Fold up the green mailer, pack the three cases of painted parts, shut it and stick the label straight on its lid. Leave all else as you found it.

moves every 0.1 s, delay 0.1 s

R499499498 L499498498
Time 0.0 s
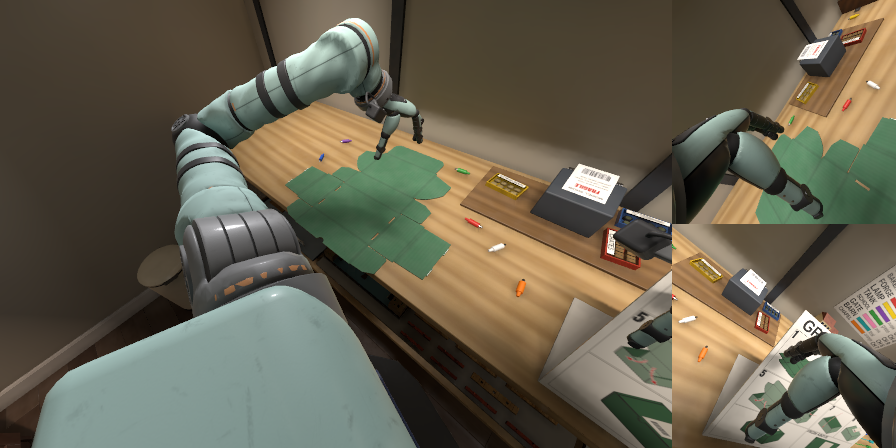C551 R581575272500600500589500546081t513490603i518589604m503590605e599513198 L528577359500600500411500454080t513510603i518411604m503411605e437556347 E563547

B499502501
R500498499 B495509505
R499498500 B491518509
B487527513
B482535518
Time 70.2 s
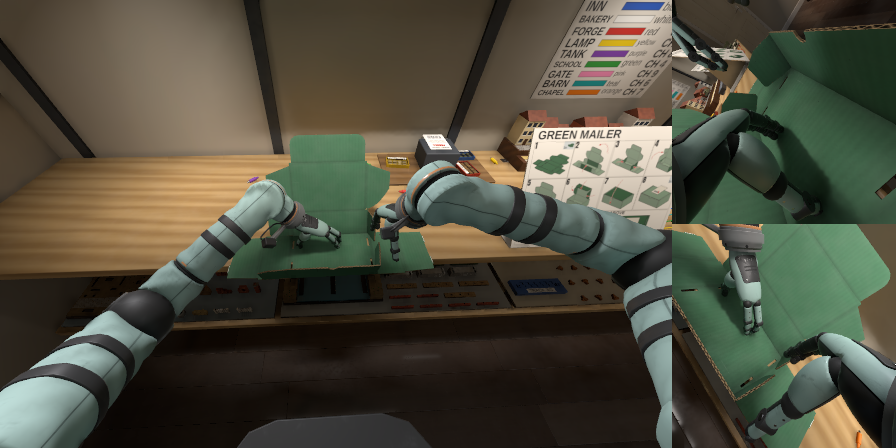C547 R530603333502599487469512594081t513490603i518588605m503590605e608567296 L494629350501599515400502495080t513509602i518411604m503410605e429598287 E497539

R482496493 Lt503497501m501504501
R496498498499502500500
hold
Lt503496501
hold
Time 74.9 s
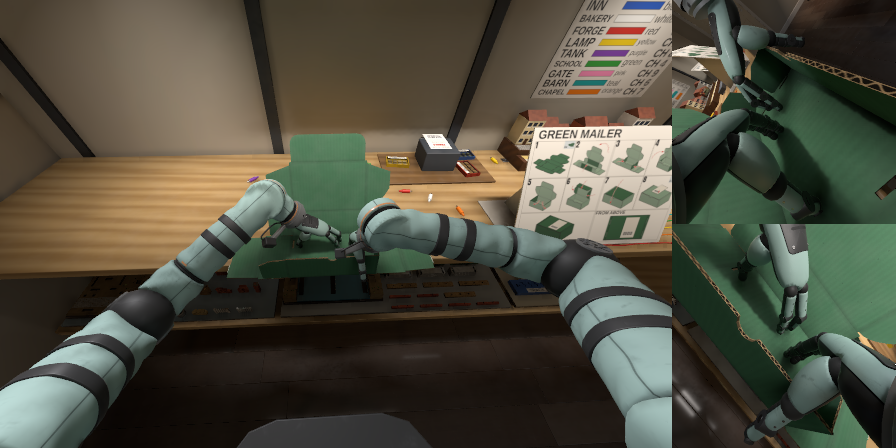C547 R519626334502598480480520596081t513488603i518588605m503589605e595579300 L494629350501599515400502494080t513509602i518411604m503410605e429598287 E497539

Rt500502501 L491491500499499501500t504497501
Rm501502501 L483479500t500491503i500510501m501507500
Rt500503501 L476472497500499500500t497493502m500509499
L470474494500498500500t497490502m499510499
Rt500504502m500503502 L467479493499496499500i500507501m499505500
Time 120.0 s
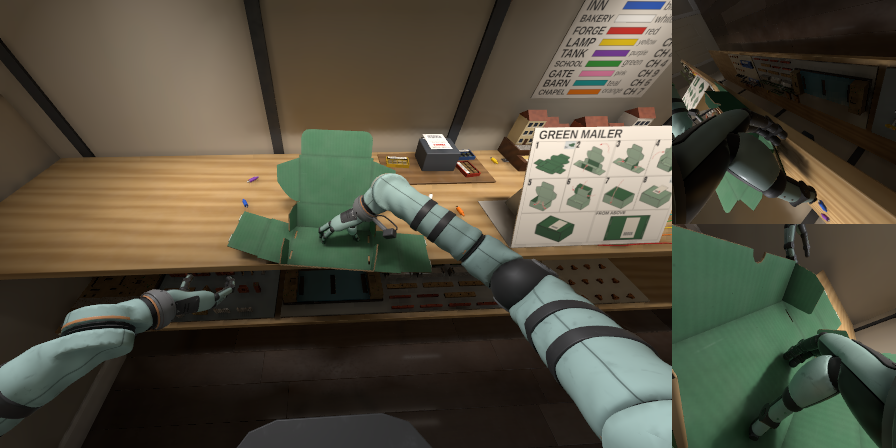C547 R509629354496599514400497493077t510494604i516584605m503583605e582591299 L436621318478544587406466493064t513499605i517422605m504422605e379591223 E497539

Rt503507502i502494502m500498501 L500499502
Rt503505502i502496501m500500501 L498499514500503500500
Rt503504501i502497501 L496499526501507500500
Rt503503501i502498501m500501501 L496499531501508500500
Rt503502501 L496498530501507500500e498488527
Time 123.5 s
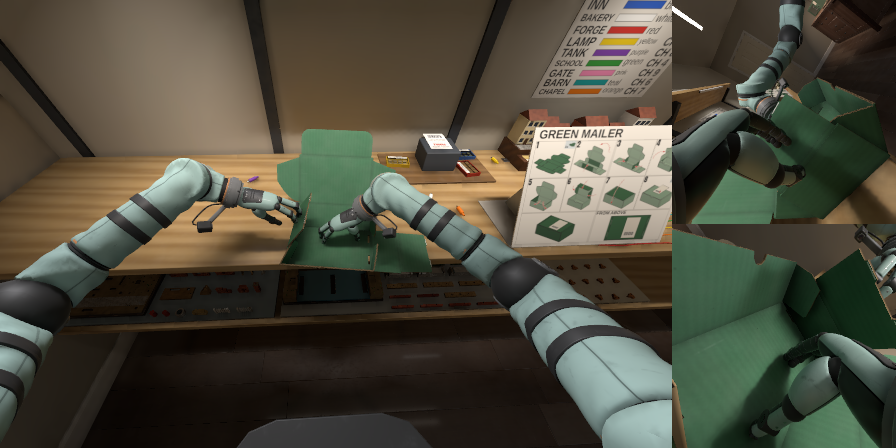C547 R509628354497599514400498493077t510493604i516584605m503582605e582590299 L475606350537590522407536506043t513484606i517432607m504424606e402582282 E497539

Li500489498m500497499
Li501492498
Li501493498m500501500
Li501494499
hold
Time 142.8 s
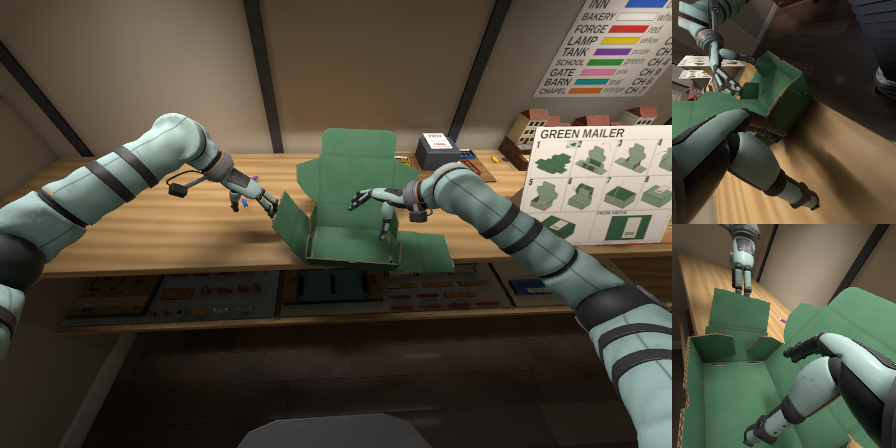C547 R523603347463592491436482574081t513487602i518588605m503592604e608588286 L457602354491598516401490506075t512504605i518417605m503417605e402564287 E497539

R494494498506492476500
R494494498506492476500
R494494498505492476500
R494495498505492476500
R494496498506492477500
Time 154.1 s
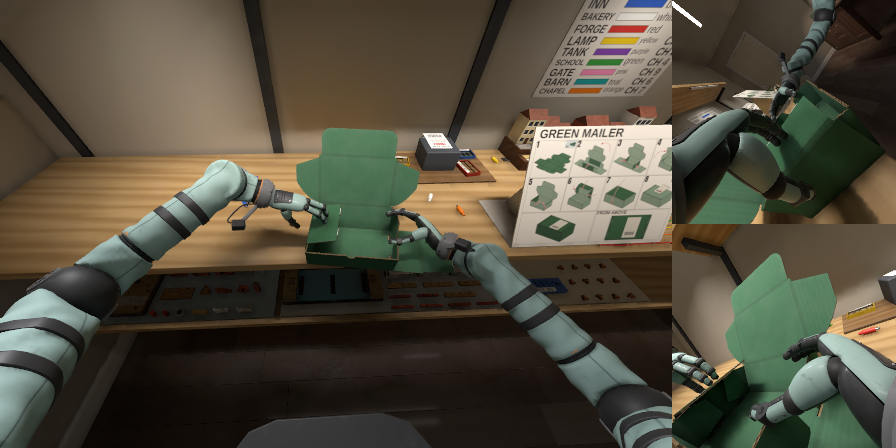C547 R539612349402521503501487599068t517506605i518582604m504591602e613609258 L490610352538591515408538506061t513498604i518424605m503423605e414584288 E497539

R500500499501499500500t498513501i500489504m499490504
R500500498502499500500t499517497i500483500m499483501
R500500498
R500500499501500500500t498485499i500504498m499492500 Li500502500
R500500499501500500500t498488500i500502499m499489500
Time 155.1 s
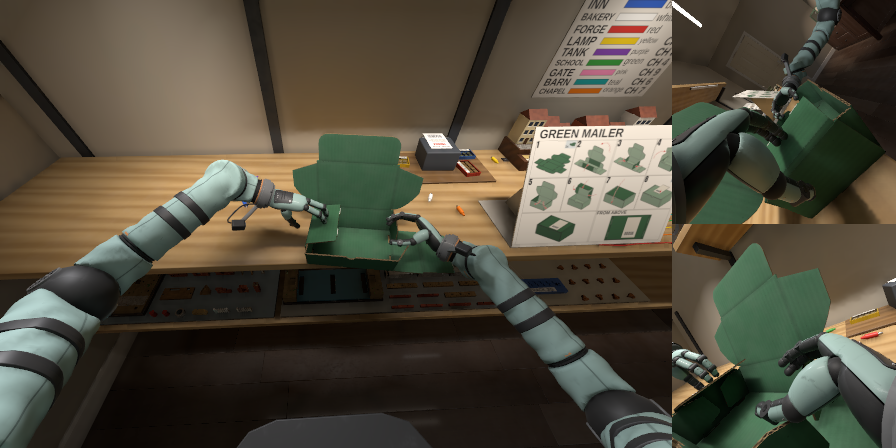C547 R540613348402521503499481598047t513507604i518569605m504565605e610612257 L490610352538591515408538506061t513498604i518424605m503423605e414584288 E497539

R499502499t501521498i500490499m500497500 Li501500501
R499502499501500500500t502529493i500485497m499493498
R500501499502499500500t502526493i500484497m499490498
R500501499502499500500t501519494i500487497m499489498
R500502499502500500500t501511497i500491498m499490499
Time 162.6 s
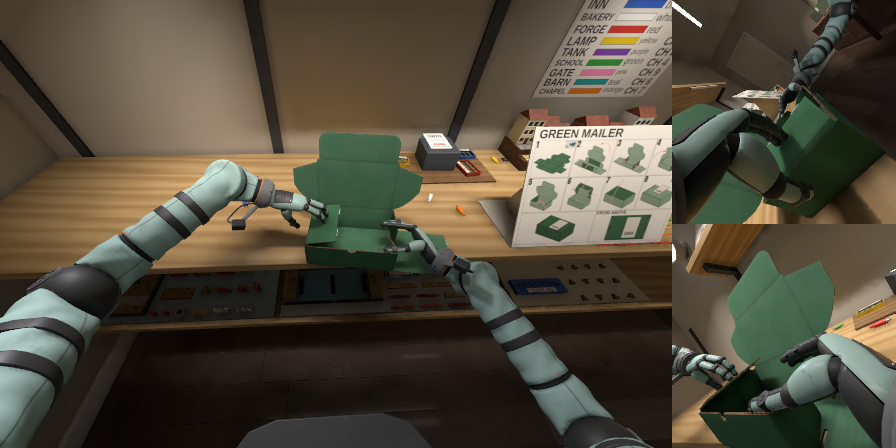C547 R537613342400507502501481598063t520507607i517580607m504584606e603620250 L490610353538591515408538506061t513498604i517424605m503423605e414584289 E497539

Rt493488498m499503500 Li501501500
Ri500503499
Rt492492498
Rt492493498i500503499
Rt492493498
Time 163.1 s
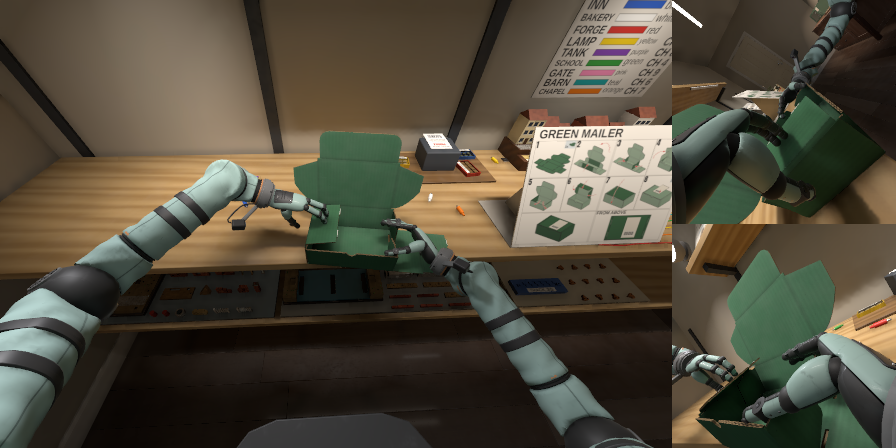C547 R536613342400507502501481598075t521498606i517583606m504588606e603620250 L490610353538591515408538506061t513498604i518424605m503423605e414584289 E497539

Li500501500
hold
hold
Rt493496499
R500502500500500501500t491500500i501499500m499498500
R500502499499499501500i501498500m499496500
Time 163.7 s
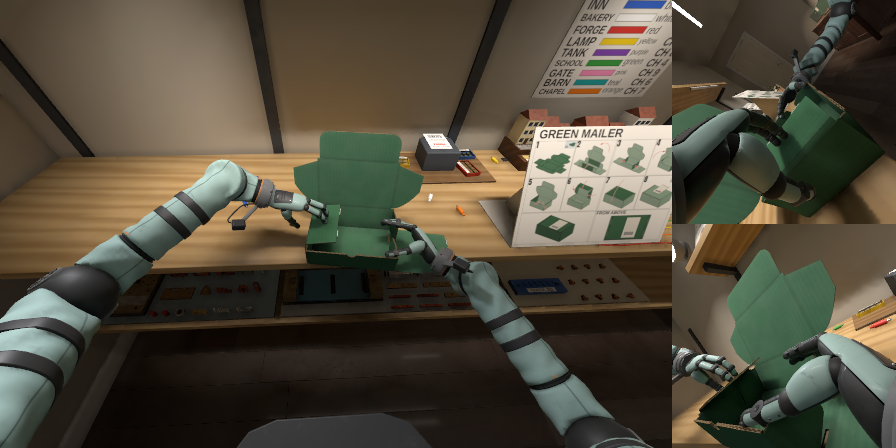C547 R536613342400507503501481598079t522495605i517586605m504588606e603620250 L490610353538591515408538506061t513498604i518423605m503423605e414584289 E497539

Rt491503500i500497500
R500503499499500500500i500500499m499496499
R500503499499500500500t491503500i500502499m500496500
R500503499499500501500t491502499i500503498m499495500
R500503499499500501500t491502499i500508498m499495500 Li500501501
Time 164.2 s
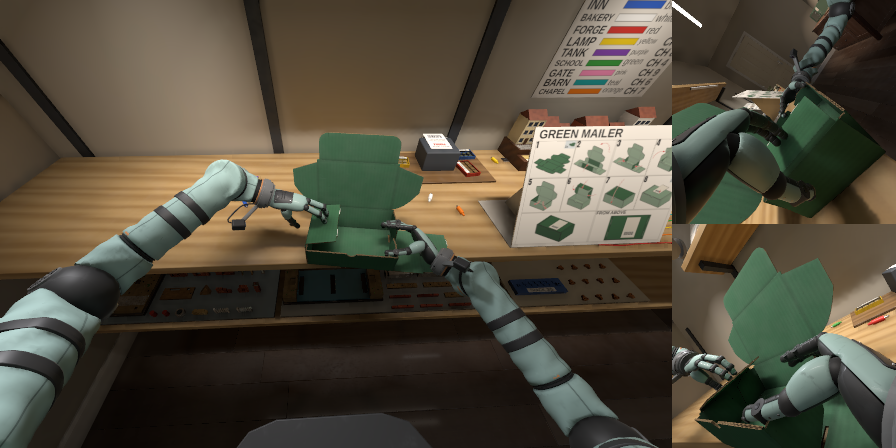C547 R536613342400507502501484599068t522500605i517579607m505582605e604619250 L490610353538591515408538506061t513498604i518424605m503423605e414584289 E497539

Rm499495500
R500503499499499501500t490502500m499495500
Rt491509500i500495501 Li500501500
Rt492520499i500486503m499494500
R499502500501500500500t493528496i500480502m499491499
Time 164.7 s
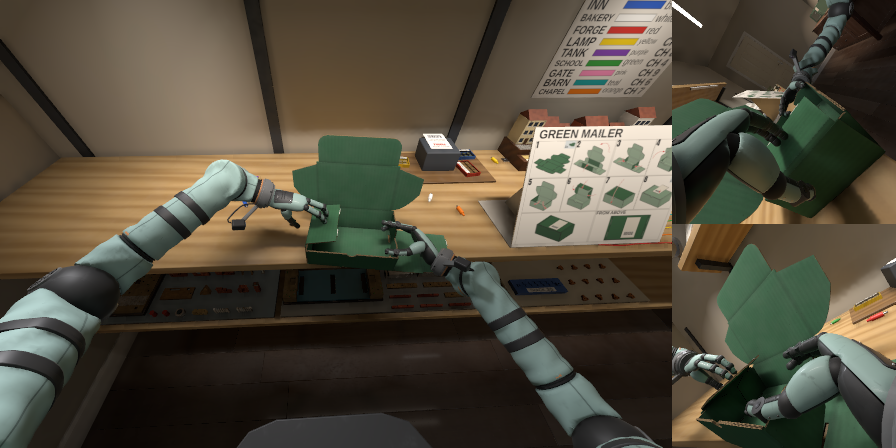C547 R537614342400507501501486599063t523505605i517586605m505576605e605619250 L490610353538591515408538506061t513498604i517424606m503423605e414584289 E497539

R499502500t493522496i500482500m499490499
Rt493505499i500489498m499496500
Rt493491502i500497498m499501501 Li500500499
Rt492485503i500504499m499504501
Rt492484502i500506499m499504500 L501500500t500497500i500502500m500503500
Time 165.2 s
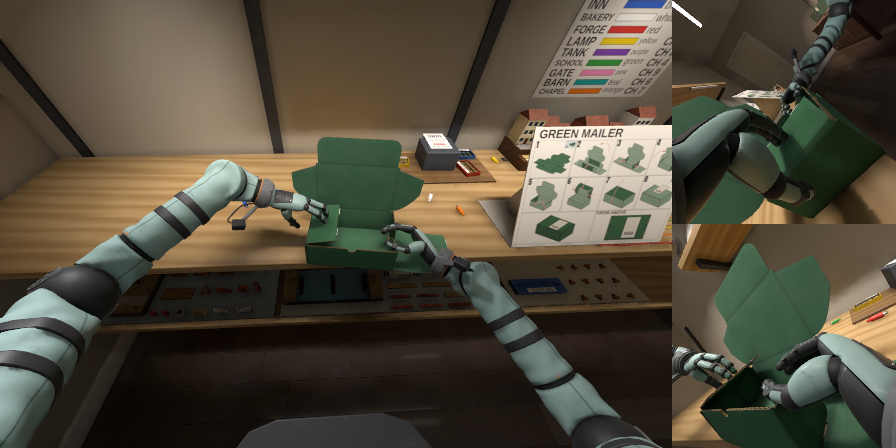C547 R537614342400507502500486599027t521526603i517563606m504568605e605619250 L490610353538591515408538506061t513498604i517424605m503423605e414584289 E497539

Rt492486501i500507500m500504500 L502501503499501500500t500492500i500503500
R499502498t492488501i500505500 L502502505t500485500i500509501m500505500
Rt492490500i500504500m500503500 L503503505499501501500t500499500i500502500m500501500
Rt492492500i500503500 L504504505t500499500i500505500m500504500
Rt492493500 L504504505500501502500t500498500m500502500
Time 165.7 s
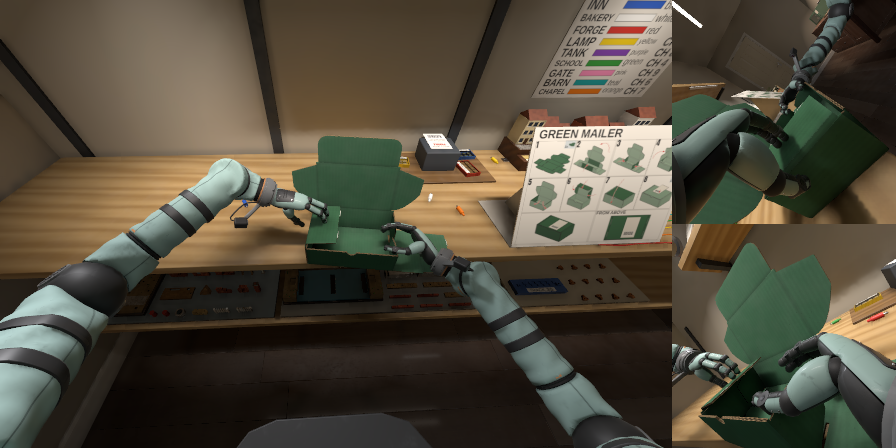C547 R536613342400507502501486599047t521512605i517572606m504573605e605619250 L491611355538591513408538507049t513489604i518428605m504427605e418584291 E497539

Rt491494500 L504503505500500504500t500489499i500507500m500504500
Ri500501500m499501500 L504503505501500504500t501483497i500511499m500505499
L504504504501500505500t501479496i500515499m500508499
L503504502501500506500t501480495i499516498m500509499
Rt491496500 L504504500501499506500t499510502i500500501m500501501
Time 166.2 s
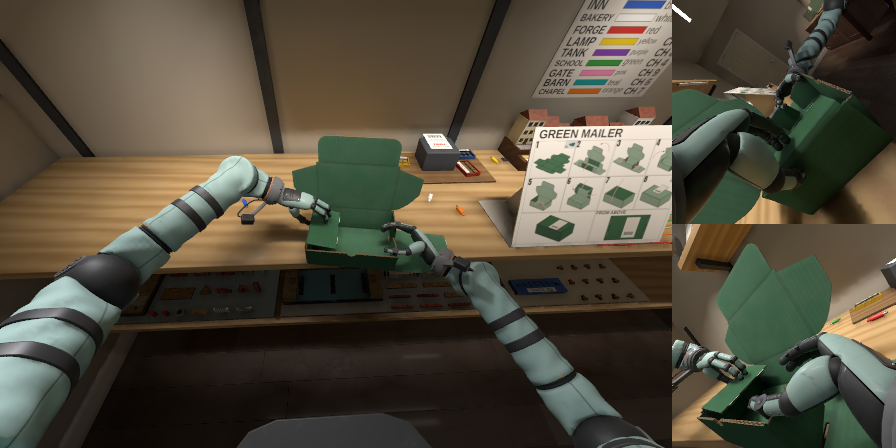C547 R536613342400507502501486599053t522508605i518573606m504574605e605618250 L492613357533594513406532508032t513479603i518435605m504433604e421582293 E497539

L505504499501500507500t500514502
L505505499501500509500i500496501m500499501
Ri500501500 L504508499504499512500t500506500
Rt491499500i500500499 L503510498505499513500t500499500m500501500
Rt491503500i500498500m500499500 L502512498505500512500t500497500
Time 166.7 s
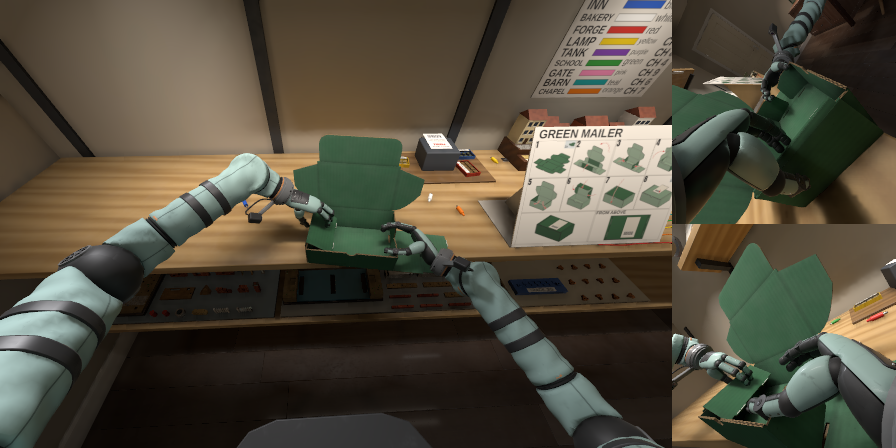C547 R536613342400507502501486599055t522506605i518574606m504574605e605618250 L493617357515597517401514508040t513489605i517435606m504436605e422578295 E497539

Rt491505500i500496500m500498500 L501513498506500509500
Rt491503499i500498500m500499500 L500513498506500506500i501501499
Rt491499500 L498510499504499504500t500495500m500505500
Rt490496500i500502500m499501500 L497505501502497502500t500495500
L497500502500496500500t500494500m500501500
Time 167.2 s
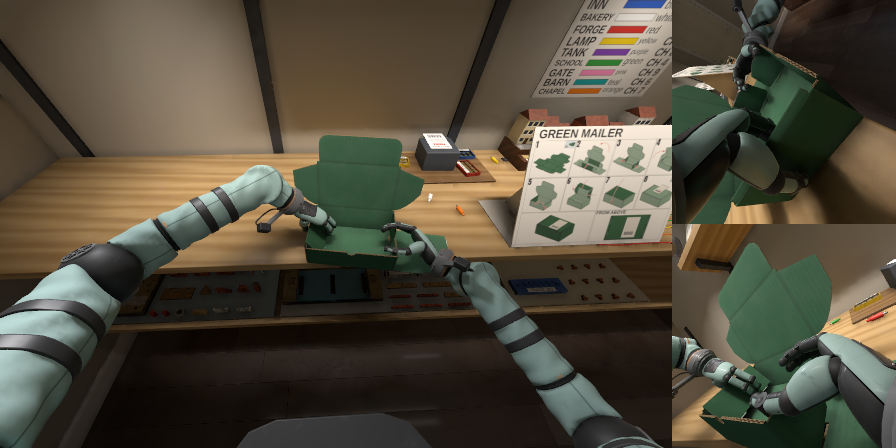C547 R536614342400507502501486599049t522511605i518571605m504573605e605619250 L493624357502597526400500507035t513484605i518435605m504437605e422579295 E497539

Rt490496500i500502500 L496498502500496500500t500495500i500499501m500499500
Rt491496499 L496498502500497500500t500495500
Ri500501500 L496498502t500495499i499500500
L496498501t500495500
Rt491496500i500501500 Lt500496500
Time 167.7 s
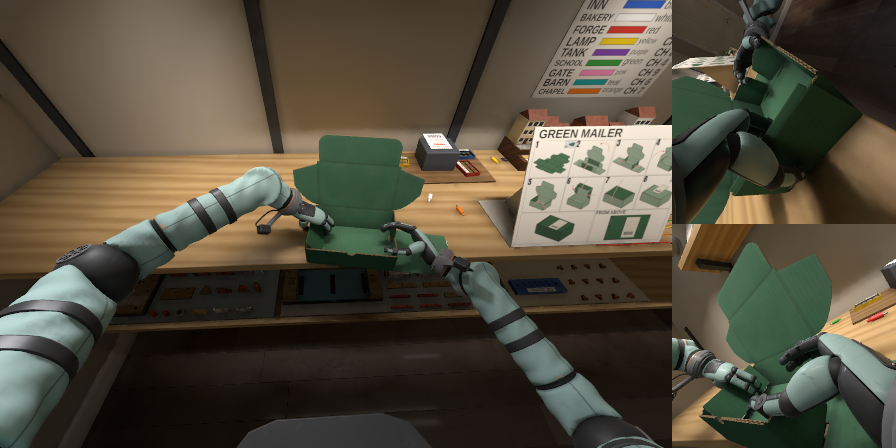C547 R536613342400507502501486599052t522509605i518573605m504573605e605619250 L492623358501597526400500502030t513477604i518433606m504434606e421579294 E497539

Rm499501500 L497498501i500501500m500502499
Rt491496500 L497498501t500497499i500503500m500503499
L497498500t501486495i500511499m500508498
Lt502475489i499519496m500512497
Lt503473487i499522495m500514496
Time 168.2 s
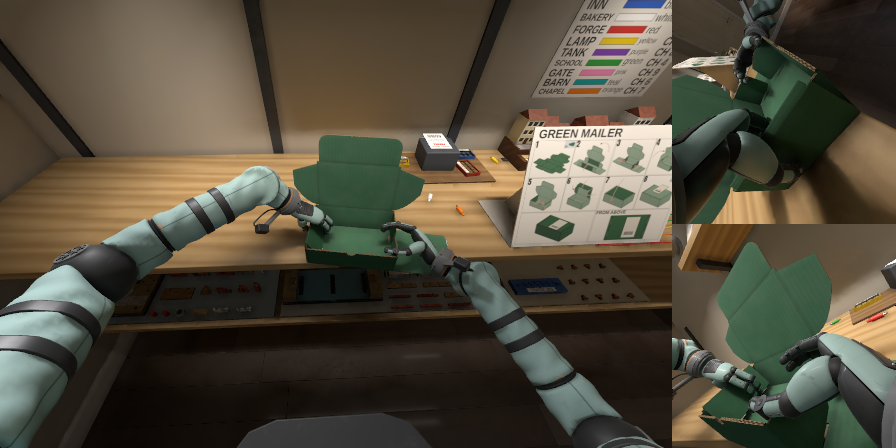C547 R536613342400507502501486599053t522508605i518574605m504574605e605619250 L491623358501597526400500502027t513473604i518433606m504434606e420579294 E497539

Lt503474487i499520494m500513496
R500503499500500501500 Li500518495
R500503499 Lt504478489m500509497
hold
hold
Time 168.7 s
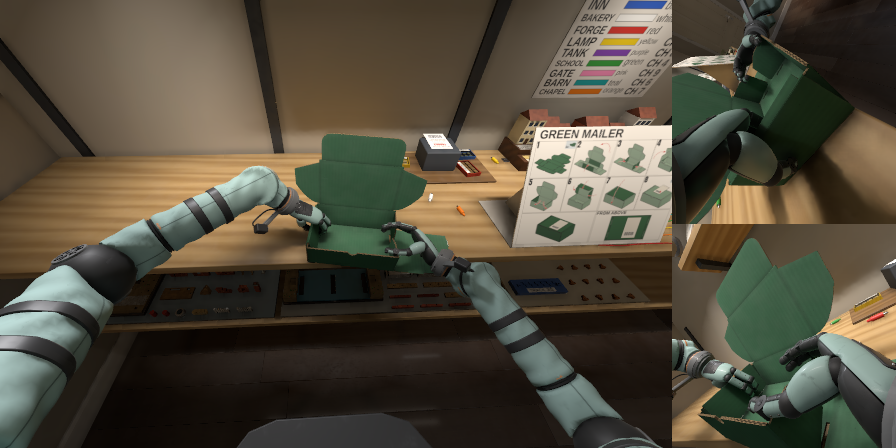C547 R537613342400507502501486599053t522508605i518574605m505573605e605619250 L491623358500597526400500502011t512466601i518442604m504441604e421579294 E497539

R500502500499500501500t491503500i500495500m499497500 Lt503483493i499511497m500506498
R500502500498500501500t492514498i500487499m499490499 Lt501494498i500504499m500502499
Rt494525496i500480498m499487499 Lt500501500i500499500m500499500
Rt495533491i500477495m499485497 Li500498500m500498500
R500501500t494522494i500486497m499492498 Lt500500499i500498500m500498500
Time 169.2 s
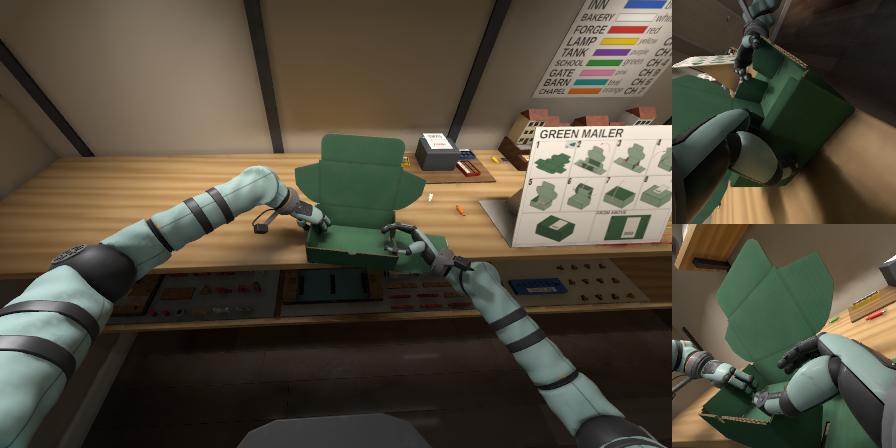C547 R536614342400507502501488599027t522522603i518559604m504564605e606618250 L491623358500597526400500502016t512469603i518441605m504440604e420579294 E497539

Rt493504499i500499500m500499500 Lt501500500i500501500m500500501
Rt494488504i500509502m500504501 Lt502488496i500510498m500505499
Rt495483506i500511503m500506502 Lt504477490i499518495m500509497
Rt495484504i500509502m499506501 Lt504473487i499519494m500510497
Rt495486502i500506501
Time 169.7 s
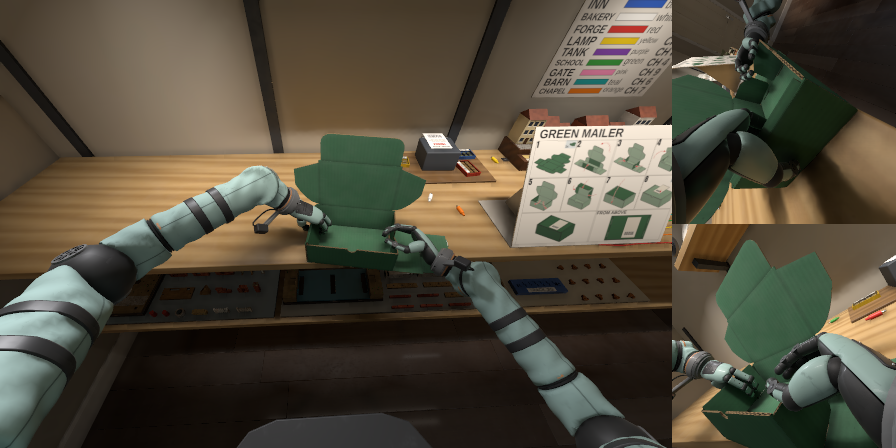C547 R536613342400507502501488599015t518531602i518557604m504560604e606618250 L491623357501597526400500502013t512468603i518443604m504442604e420579294 E497539

Rt495489501i500504500m499504500
Rt495490501i500503500 Lm500506498
Rt494491501i500503500m500504500 Lt504478489
Li500514495
Rt494493500 L502499499501500500500
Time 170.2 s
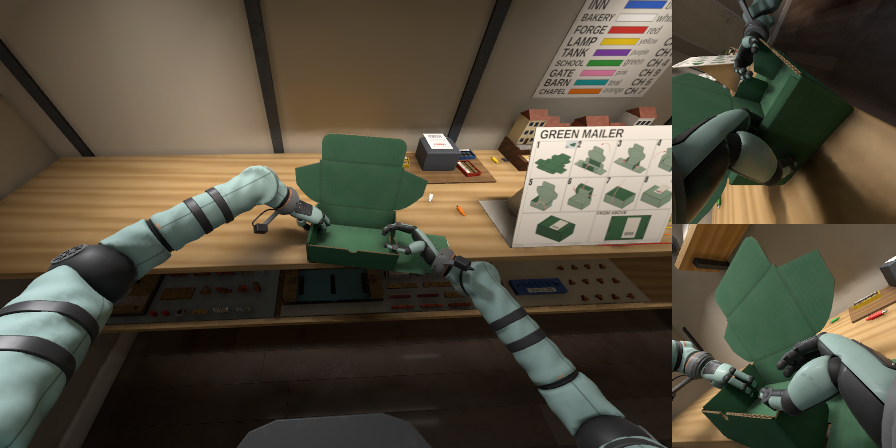C547 R537613342400507502501488599031t518520604i518564605m504563605e606618250 L491623358501597526400500502007t512465602i517446604m503444604e421579294 E497539

Ri500501500 L502502498506500499500
Rt495494500 L502506497512500499500
L501507497514500499500
L501508497514500498500
L501508497512500499500
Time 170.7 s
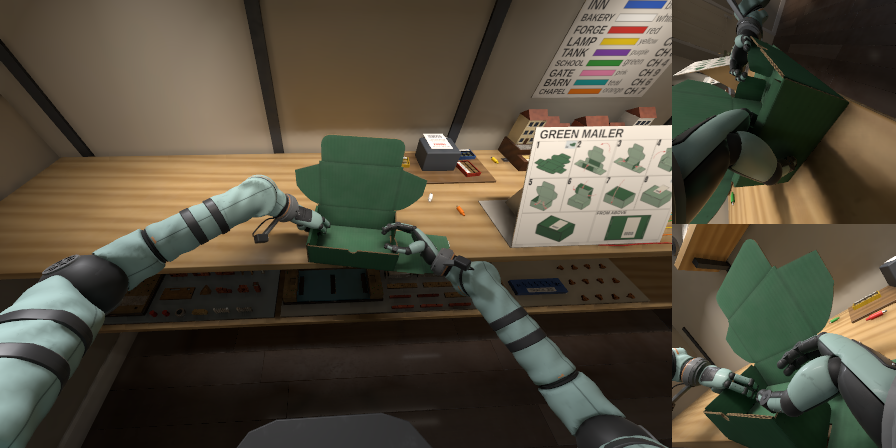C547 R537613342400507502501488599035t519518604i518566605m504565605e606618250 L491625358502592540400501502006t511464601i518446604m503444604e417582291 E497539

L501508497509500499500
L502508497508501499500
L502509498508501500500e497508494
Ri500501500 L501510498507500500500
L501511498506501500500
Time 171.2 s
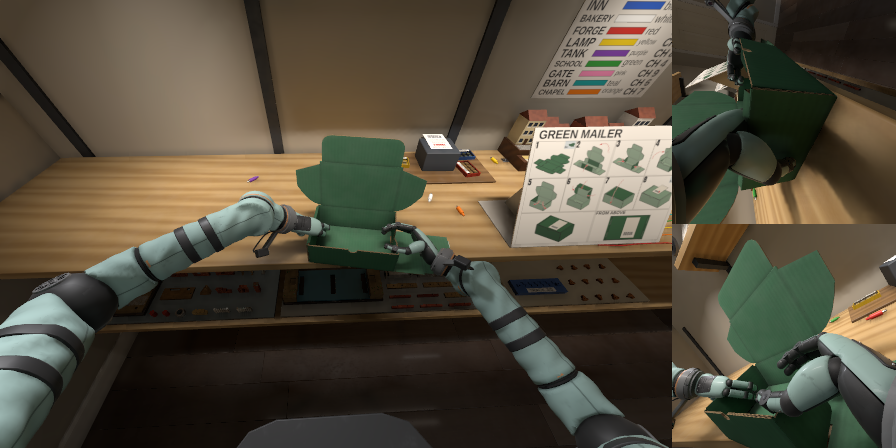C547 R537613342400507502501488599036t519518604i518566605m504566605e606618251 L491626358503583556400503502004t510464601i518449603m503446603e413586287 E497539

Rt493495500 L500512498506501500500
L500513498507501500500
hold
L500513498505502499500
hold
